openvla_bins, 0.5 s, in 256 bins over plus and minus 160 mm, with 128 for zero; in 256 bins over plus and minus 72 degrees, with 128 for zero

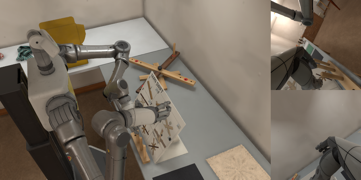R 66 51 916, 28 -30 91, 96 15 -24, 104, tips 9 -10 133, 25 112 135, 7 113 135, -11 113 131. L 6 197 1211, 47 69 55, -6 -59 80, 24, tips 14 -23 134, 16 -79 135, 7 -47 80, -11 -43 71. Base. Camera 1125, -6 -72 -69

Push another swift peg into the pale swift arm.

128 128 128 128 128 128 255 128 128 128 128 128 128 128 128 128 128 128 128 129 140 141 128 128 128 40 129 124 128 128 131 128 128 128 128 128 128 128 128 128 128
